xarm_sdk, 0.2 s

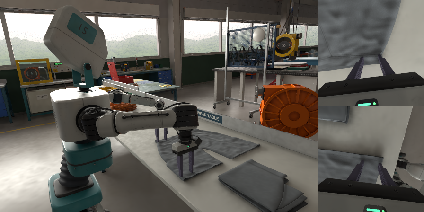R 463 -216 823, 0 0 -100, -100 0 0, 54. L 578 201 823, 1 0 -100, -100 0 -1, 54. Base. Camera -101 -939 1417, 49 83 -25, 85 -52 -5
right.set_servo_cartesian([463.0, -215.7, 823.0, 179.8, 0.0, -90.0])
right.set_gripper_position(359)
left.set_servo_cartesian([577.8, 200.5, 823.1, -179.7, 0.1, -89.9])
left.set_gripper_position(358)
base.move(0.0, 0.0, 0.0)

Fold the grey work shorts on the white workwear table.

right.set_servo_cartesian([463.0, -215.6, 823.1, 179.9, 0.0, -90.0])
left.set_servo_cartesian([578.2, 200.5, 822.8, -179.6, 0.1, -89.9])
